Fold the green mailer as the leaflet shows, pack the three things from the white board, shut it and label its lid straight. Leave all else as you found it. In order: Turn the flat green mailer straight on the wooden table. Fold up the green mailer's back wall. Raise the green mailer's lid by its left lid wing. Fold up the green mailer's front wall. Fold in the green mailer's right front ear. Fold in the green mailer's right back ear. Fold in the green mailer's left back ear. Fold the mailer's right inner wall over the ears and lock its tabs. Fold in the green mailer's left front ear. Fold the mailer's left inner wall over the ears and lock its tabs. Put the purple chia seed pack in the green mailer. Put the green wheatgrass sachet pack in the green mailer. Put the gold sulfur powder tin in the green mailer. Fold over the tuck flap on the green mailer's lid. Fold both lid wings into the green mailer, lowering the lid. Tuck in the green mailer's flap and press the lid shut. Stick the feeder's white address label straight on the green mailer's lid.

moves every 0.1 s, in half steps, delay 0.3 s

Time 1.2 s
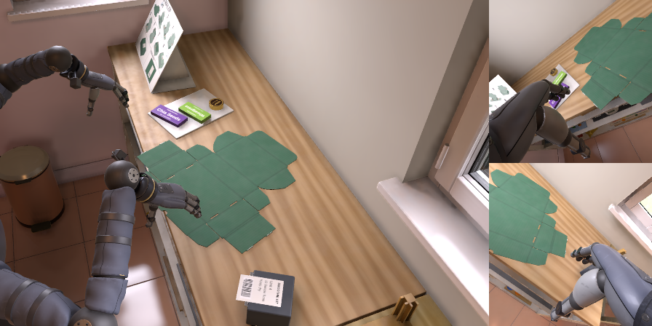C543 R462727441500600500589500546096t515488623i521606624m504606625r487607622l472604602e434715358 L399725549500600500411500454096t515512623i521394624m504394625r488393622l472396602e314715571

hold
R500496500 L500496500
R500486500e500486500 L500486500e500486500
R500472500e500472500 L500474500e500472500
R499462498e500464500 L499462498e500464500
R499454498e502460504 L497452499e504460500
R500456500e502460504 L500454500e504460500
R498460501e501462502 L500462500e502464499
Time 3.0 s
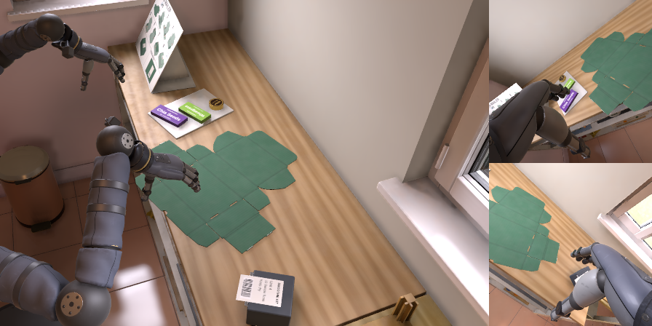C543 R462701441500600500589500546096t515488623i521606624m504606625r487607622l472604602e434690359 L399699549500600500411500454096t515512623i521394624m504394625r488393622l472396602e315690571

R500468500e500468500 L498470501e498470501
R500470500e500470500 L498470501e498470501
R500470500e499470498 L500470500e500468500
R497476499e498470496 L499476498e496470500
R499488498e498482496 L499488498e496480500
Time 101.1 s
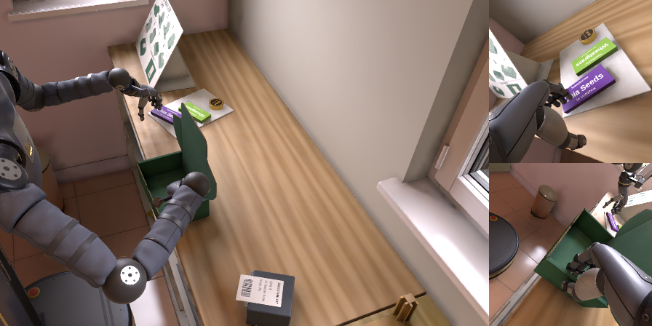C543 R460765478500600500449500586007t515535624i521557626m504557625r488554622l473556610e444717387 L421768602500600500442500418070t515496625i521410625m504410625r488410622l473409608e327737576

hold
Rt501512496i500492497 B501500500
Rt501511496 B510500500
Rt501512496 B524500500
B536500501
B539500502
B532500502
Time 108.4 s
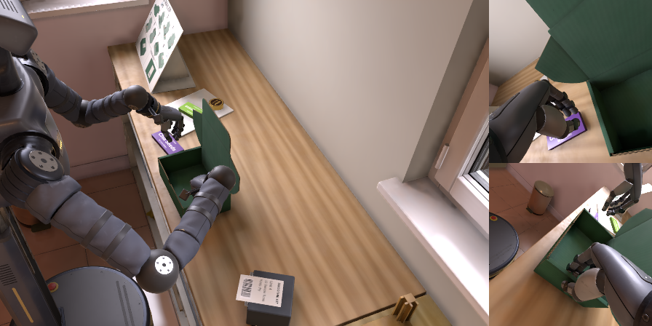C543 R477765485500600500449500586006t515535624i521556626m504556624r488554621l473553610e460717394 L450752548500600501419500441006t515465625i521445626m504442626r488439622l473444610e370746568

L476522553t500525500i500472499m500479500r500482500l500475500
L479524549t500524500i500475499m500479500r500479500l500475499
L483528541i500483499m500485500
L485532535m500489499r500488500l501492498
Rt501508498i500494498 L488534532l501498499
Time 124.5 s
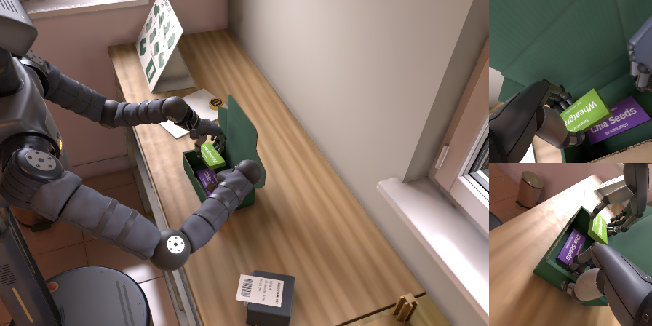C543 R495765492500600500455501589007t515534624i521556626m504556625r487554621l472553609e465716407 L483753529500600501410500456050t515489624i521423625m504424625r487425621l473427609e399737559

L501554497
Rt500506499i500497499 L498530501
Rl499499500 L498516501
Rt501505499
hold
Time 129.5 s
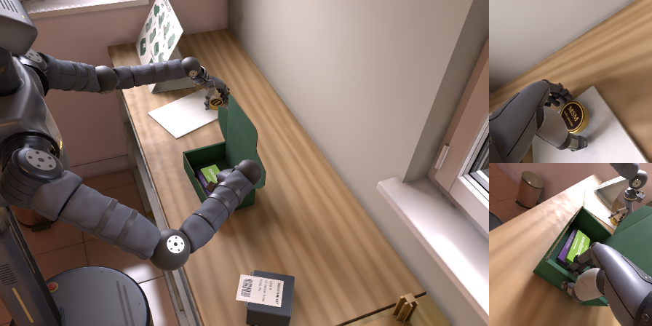C543 R495765492500600500455501589007t515534624i521556626m504556625r488555622l472553610e465716407 L482775629500600500422500438075t515499625i521409625m504408625r487408621l473406608e388723586

Rt501506499i500497499r500498499l499499500 Lt499497500i500504500m500504500r500505500l500504501
Lt500496500i500505500m500505500r500506500
Li500505500m500505500r500506500l500504501
Rt500506498 Lt500496500i500505500m500505500r500506500l500507501
Rt500505498 Lt500496500i500505500m500505500r500505500
Rt500504499 Li500505500m500501500r500505500l500505500
Rl501500499 Lt500496500i500505500m500499500r500505500l500504500
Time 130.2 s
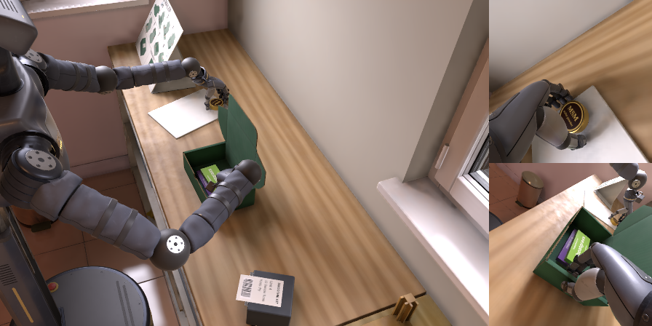C543 R495765492500600500455501589007t515534625i521556626m504556625r487554621l471553610e465716407 L482775629500600500422500438066t515495625i521414625m504414625r487414621l473411609e388723585

Rt500507498 Lt500496500i500505500r500505500l500504500
Rr500499500 Lt500496500i500505500r500505500l500504500
Rt500506498 Lt500498500i500501500m500501500r500501500l500501500
Lt500493500i500503500m500503500
Rr501498499 Lt501488499i500505499m500504500
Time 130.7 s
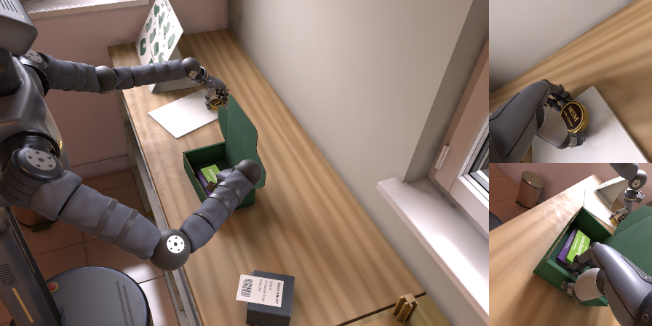C543 R495765492500600499455501589007t515534625i521556626m504556625r487554621l472553609e465716407 L482775629500600500422500438058t515491625i521420625m504415625r487422621l473420609e388723585

Rt500507498i500496499l499500500 Lt501487499i500506499
Rt500508498 L500496500t501487499i500510499m500504500r500503500l500503500
L500488500i500512499m500504500
Rl500499500 L502472499t501488499i500513499l500503500
Rt500507498l501499500 L501458497500502500500r500502500
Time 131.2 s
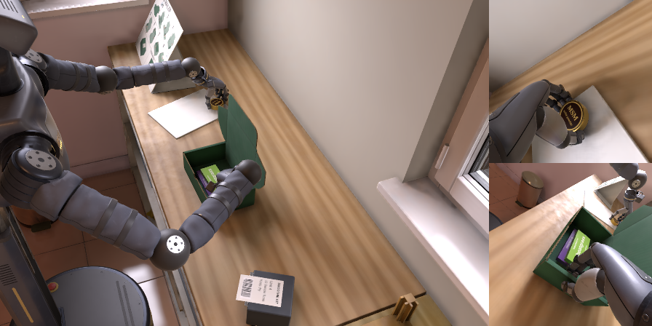C543 R495765492500600500455501589007t515534624i521556626m504556625r488554622l472553609e465716407 L482775629500600500422500438054t515487624i521419625m504418625r487423621l473421609e388723585

L493456485500504500500
Rt500506499r500499499l501499500 L486462469500506500500
Ri500497499 L473466442500508500500e455510516
L466466415498508501500e445514514
Rt500505498 L458466387498508501500e444518508
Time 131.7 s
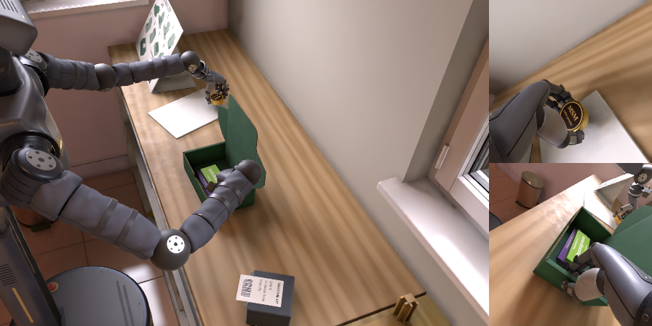C543 R495765492500600500455501589007t515534624i521556626m504556625r488554622l472553609e465716407 L481767627500600500421500439052t515488625i522421626m504420625r487427621l473424609e384722588

Rt500504499i500498499r499500500 L454466369498508501500
Rt500503499m500501500 L455470358499508503500
Rt500504499 L462474353499508503500
Rt500506498i500497499r501499500 L472478352498508501500t502487498m500502499
Rt501507498m500499500 L487482356498510501500
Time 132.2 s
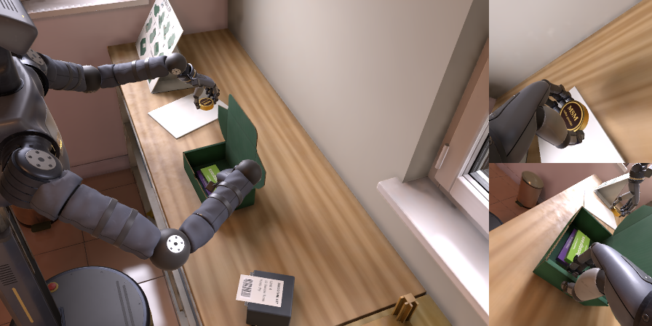C543 R495765492500600499455501589007t515534625i521556626m504556625r487555621l472553610e465716407 L471757599500600501416500445052t515488625i522421626m504420625r487427621l473424609e371727589

Rt501508498i499496499 L507488371500510500500
Rt501509498i499495499 L527492385500508500500
L542498391498508501500e573512449
Rt500507498 L552500393498508501500e578506445
Rt500506498i500496498 L555500394498508501500e576504439
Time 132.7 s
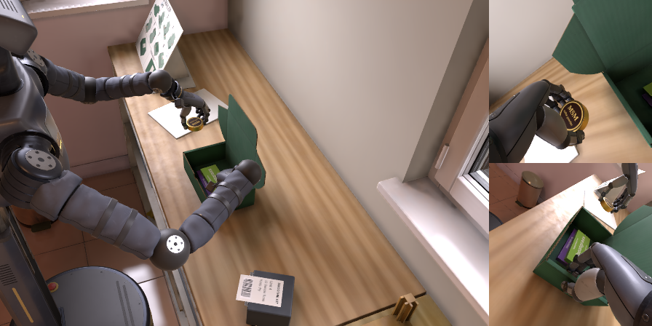C543 R495765492500600499455501589007t515535625i521556626m504556625r488555622l472553610e465716407 L468752562501600501412501452052t515488624i522421626m504420625r487427621l473424609e379735579

Rt500504499i500497499 L553504395500506500500
Rt500503499i500498499 L549528396500504500500
Rt500504499 L545552405
L528564437
Rt500505499 L512566473
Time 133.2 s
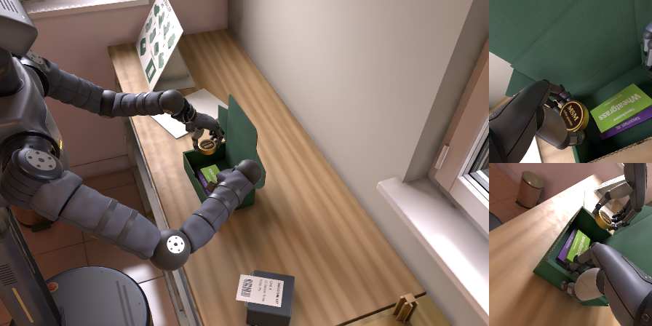C543 R495765492500600499455501589007t515534625i521556626m504556625r488555622l472553610e465716407 L482753532500600500409500458052t515488624i522421626m504420625r487427621l473424609e398736562

Ri500497499 L502548495
L498524501
L498508501
hold
L501500502
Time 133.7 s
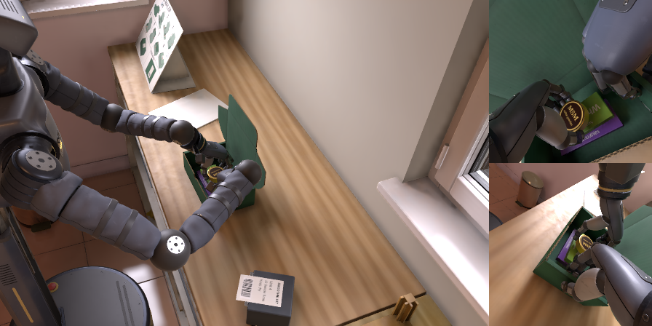C543 R495765492500600499455501589007t515534625i521556626m504556625r488555622l472553609e465716407 L487768521499600500409499458052t515488624i522421626m504420625r487427621l473424609e399740554

Rt500504499
Lt501490499i499508499
L500498500t500497500i499503500m500501500
Rm500501500 Lt500501500i500499500m500499500r500499500l500499500
Lt500502500i500498500m500497500r500497500l500497500
L500498500t500503500i501497500m500496500r500496500l500496500
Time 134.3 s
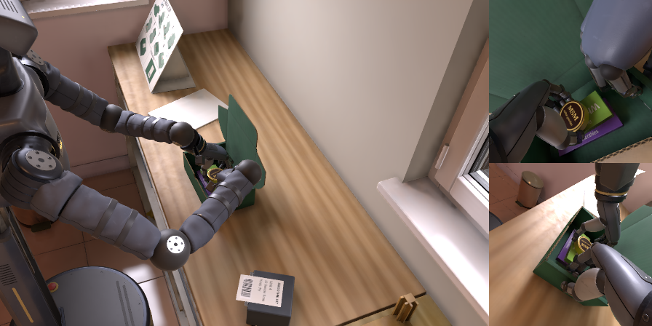C543 R495765492500600500455501589007t515534625i522556626m504556625r488555622l472553609e465716407 L487769521500600500409500458052t515488624i522421626m504420625r487427621l473424609e399740554

L500496500t500504500i500496500m500495500r500495500l500495500
Rt500505498m500499500 L500494500i500495500m500496500r500489500l500490500
L500484500
Rt500506498 L499476498
Rt500508498i499496499 L497484499t500499500e507492506
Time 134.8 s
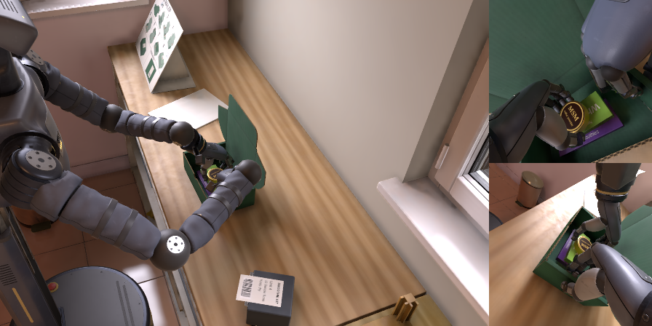C543 R495765492500600500455501589007t515534625i522556626m504557625r488555622l472553609e465716407 L487768521500600500409500458060t515492624i522417626m504416625r487423621l473420609e399740554

Rt501509497m500499499 L498496501
Ri499495498
Rt501508498
Rt501509498r500499499 L499494498t500495500i499503499m500504500r500505500l500502500
Rt501511497i500495498l501499499 L491472495t500487500i499511499m500512500r500512500l500510500
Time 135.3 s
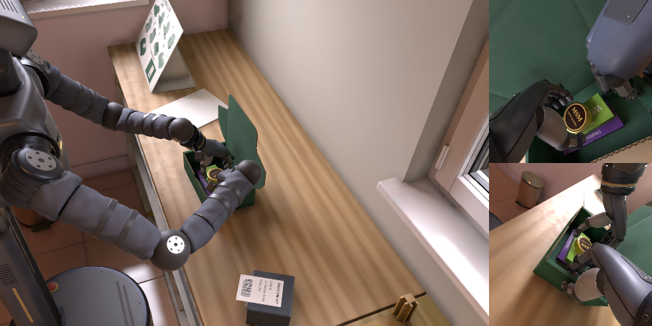C543 R495765492500600500455501589006t515535624i521555626m504556625r488555622l472553609e465716407 L487765521500600500409500458064t515493624i522413626m504414625r487414621l473411609e400738555

L483446492502502499500t500487500i500512500m500512500r500512500l500510500
L482428495t500489500i500512500m500512500r500512500l500509499
L488420499500502500500t500501500i500500501m501500500r500504500l500506499e528466518
L496406502499502498500t500496500i500502500m500501500r500504500l500506500e542438540
L501394506501500497500t500497500i500505500m500504500e551414549
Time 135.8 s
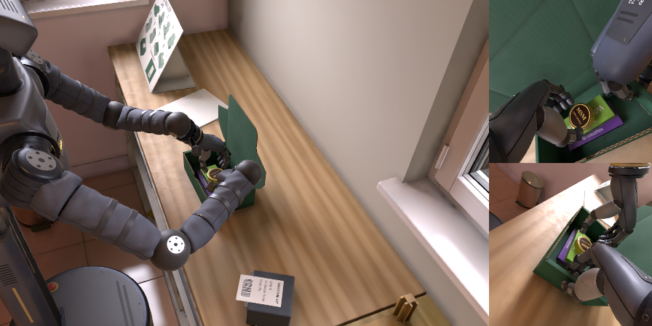C543 R495765491500600499455501589006t515535624i521556626m504556624r488555621l472553609e465716407 L484755520500600501409501459038t515480624i521426625m504427625r487427621l473423609e402736556

L504384509501500497500i500506500m500505500e554396550
L507380510501500497500t500499500i500501500m500500501e547402536
L508384514501500497500t500494499i500503499m500501500e540412519
L516390515501500497500t500498500i500501500e533412516
L538402526503500497500t500497499i500503499e528418509
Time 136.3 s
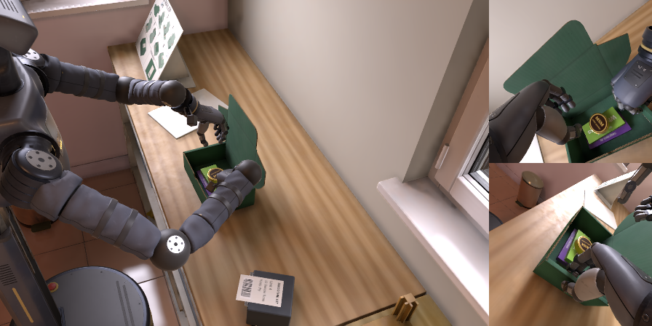C543 R495765492500600499455501589006t515535624i521556626m504556624r488555621l472553609e465716407 L485725521503600501409504459031t515476624i521431626m504430625r487431621l473429609e415714567

L560418534503500497500t500502500i500499500e523418507
L569452537501500497500t500501500i500499500e515438504
L567484536500500496500i500499501e507468501
L546512523502500495500
Rt500510497 L525528511502500495500
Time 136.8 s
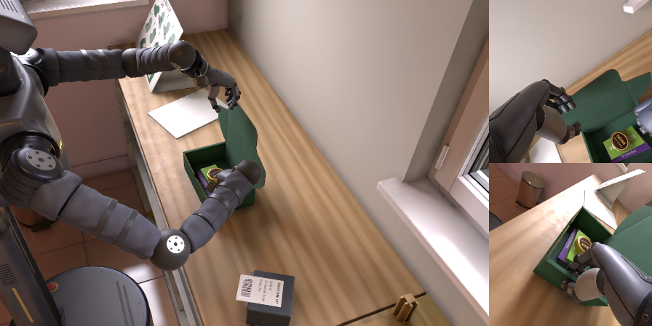C543 R495765492500600499455501589006t515535624i521556626m504556624r488555621l472553609e465716407 L495702528506600503409507459027t515474624i521432625m504431625r487431621l473429609e421695569

Rl499500500 L510540502
L501540502501500497500
L498526501501500497500
hold
Ri500495499l501499500
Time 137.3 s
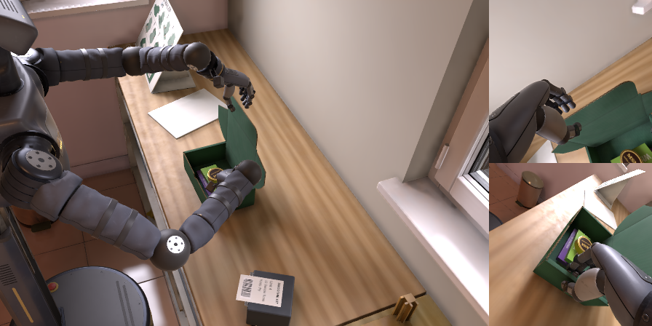C543 R495765492500600499455501589006t515535624i521556626m504556624r488555621l472553609e465716407 L504708532508600504409509460028t515474624i521432626m504431625r487431621l473429609e421694569

hold
Lt500497501i500505500m500504500r500503500l500504500
Rt500509497r500499500 L499500498i500506500m500505500r500504500
L497502499501500497500t500496500i500506500m500505500r500504500l500505500
Rt500508498 Lt500494500i500507500m500505500r500504500l500505500
L498500501501500497500i500506500m500505500r500504500l500505500
Ri499496498 L500498500501500497500t500495500i500507500m500505500r500504500l500505500
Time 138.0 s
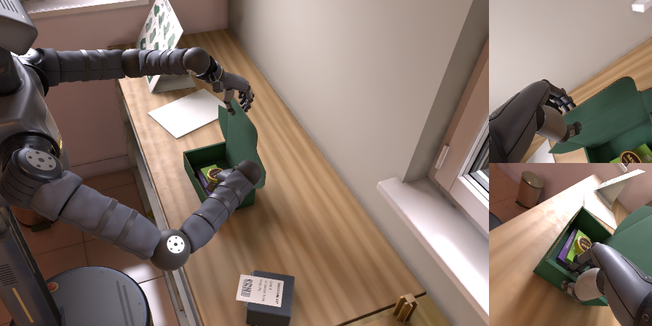C543 R495765492500600500455501589006t515535624i522556626m504556624r488555621l472553609e465716407 L504710532509599504409510459022t515473625i521436626m504435625r487433621l473432609e421696570

Rt500507498 L499500498501500497500t500495500i500507500m500505500r500504500l500506500
Ri500496499 L499500498501500497500t500495500i500507499m500505500r500504500l500506500
Ri500496499 L498500501501500497500t500495500i500505499m500505500r500504500l500506500
Rt501508498 Lt500495500m500505500r500504500l500506500
L497500499503500497500t500496499i500503499m500500499r500508500l500507500
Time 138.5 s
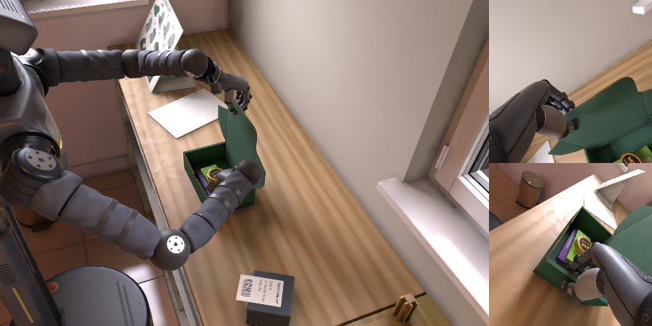C543 R495765492500600500455501589006t515535625i521556626m504556624r488555621l472553609e465716407 L503710532512599506409514460005t515464625i521446626m504443625r487440621l473441610e420697570

L492502497507500486500t500490496i499507497m500501498r500510500
Rt500507498m500500501 L484502494512500473500t501484493i499510496m500502498l501502499
Rt500506498 L474504490516500462500t502481492i499510496m500503499r501503499l502503499
L468508488520500456500i499508497r501504498
Rt500505498i500497499m500500499 L467512486520498453500l502503499
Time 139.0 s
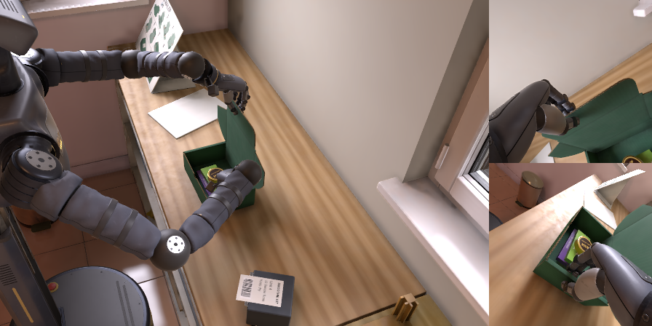C543 R496765492500600500455501589006t515535625i521556626m504556625r488555621l472553609e465716407 L503710532518598508410520460000t515463625i521449625m504447624r487448622l472447610e419698571

Rt500505499 L470516487519498454500t501482493r501503498l502504498e472532515
L473522488519498454500r501504498l502505498e473532512
Rt501508498i499496499m500499500 L474526490519498454500l502505498e474538505
Ri499495499 L474534490519498454500e474542501
L476540491519498454500e476542496
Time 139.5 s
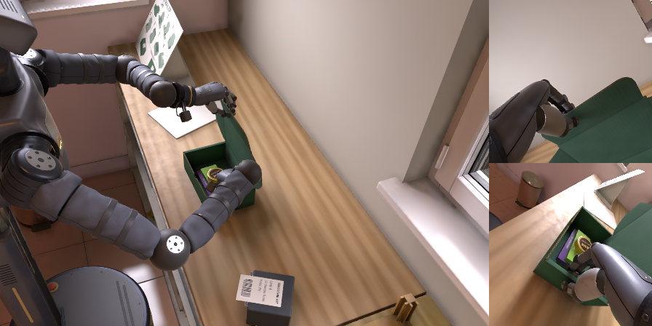C543 R495765492500600500455501589007t515534624i521556626m504557625r488555621l472553609e465716407 L496711529558578526429563469000t515463624i520449625m504448624r487448622l472445610e410708578

Rt501507498i500496498 L479550492519498454500e478544490
Rt501506499 L481554493518498457500e483542486
Rt501505499i500497499 L489538496512500473500
L497518499t502484494i500510496l501501499
L503508501
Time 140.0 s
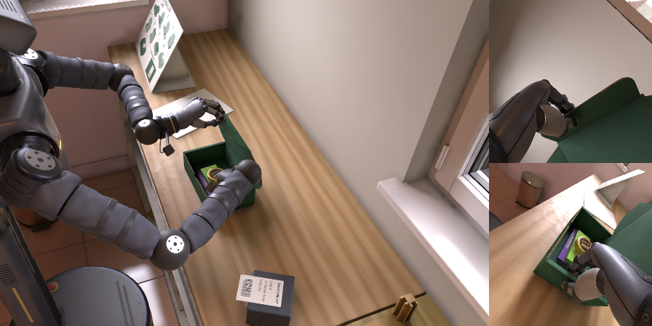C543 R495765492500600500455501589006t515535625i521556626m504556625r488555621l472553609e465716407 L490716526582545536459590482000t515462624i520449626m504448624r487448622l472447610e405716577

Rt501504499m500501500
Rt500503499i500497499 L503508503t501488496i500507497r501503499l501500500
L500514504501498497500t500496499i500502499m500501500r500501500l500500501
L494522507502498495500t500501500i499499500m500499500r500499500l500499500
Rt501504499 L494528507502500495500t500502500i499498500m500498500r500498500l500498500
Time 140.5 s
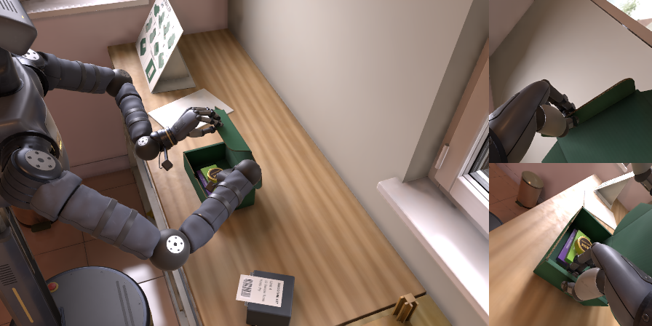C543 R495765492500600500455501589007t515535625i521556626m504556625r488555621l472553609e465716407 L488720525587532538471595487000t515462624i521449626m504448624r487449622l473448609e403720576

Rt501505499i500496499m500499500 L495530509t500503500i499497500m500497500r500496500l500496500
L497532508502498499500t500505500i500496500m500496500r500496500l500495500
Rt500506499i500495499 L498532505500498500500t500512500i500487499m500488500r500485499l500488500
Rm500499500 L502534504t500516500i500482498m500483500r500480499l498481500
Rt500505499i499496499 L504534505498498505500t500512500i500483498m500486499r501483498l500484500e499506494
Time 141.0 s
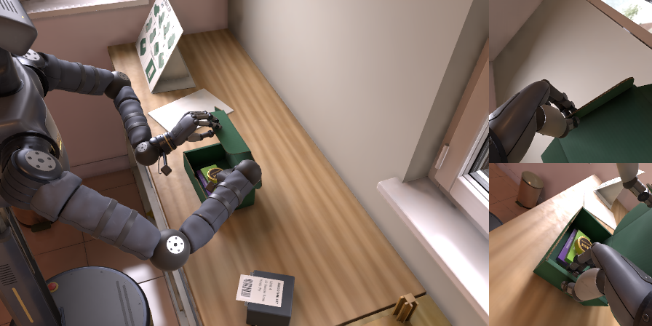C543 R495765492500600500455501589007t515535625i521556626m504557625r488555621l472553609e465716407 L486725526588528538475596489006t515464624i520443626m504443625r487444623l473445609e401723576

Rt500504499 L504530505i500487497m500487499r502489498l501489500
Rt500503499 L504524505496498506500i501493498m500493499r501498500l501495500
Ri500497499 L499512503495500509500i501497499r500502501
Rt500503499m500501500 L496500502498500510500i500501500m500501500
Rr500499500 Li500506502m500503501r500506500
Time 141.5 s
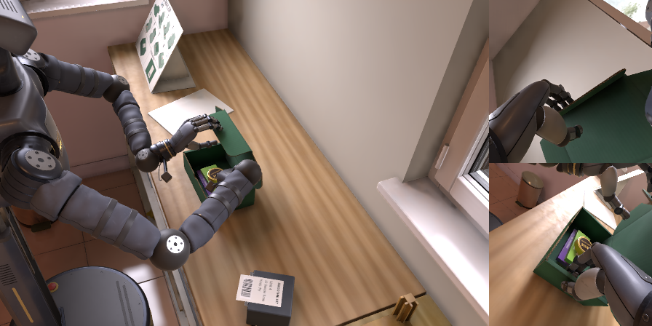C543 R495765492500600500455501589007t515535625i521556627m504556625r488555621l472553609e465716407 L486732526588529539473596488045t515480624i521419624m504420624r488421620l473425609e400725574

Rt500502499r499500500 Li500507502m500504501r500507500
Rr500499500 Li500507502m500505501r500507500
Rm500499500 Li500507500m500506500
Rt500503499 Li500506500m500505500r500505499
Rt500505499i500496499 Lm500504500
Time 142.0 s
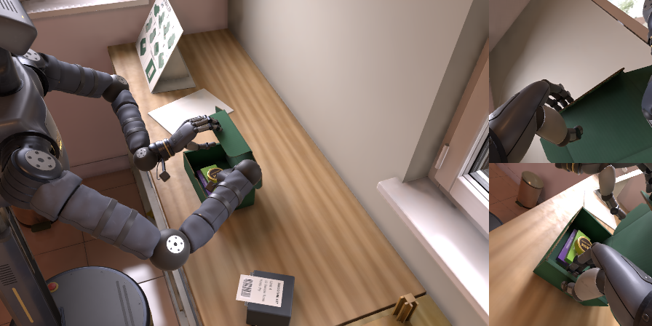C543 R495765492500600500455501589008t515534625i521556627m504557625r487555622l472553609e465716407 L485732526586533538469594487045t515480624i521421625m504420625r488423622l473423609e400724575

Li499504500m500504500
Rt500503499i500498499 L496498502498498505500i499504500r500501500
Rt500500499i499500500 L479486503494498511500
R500498500t500498500i500501500m500501500r500501500l500501500 L467476509490500518500r500498500
R500496500t500497500i500502500m500503500r500503500l500502500 L464476518488500521500r500497500
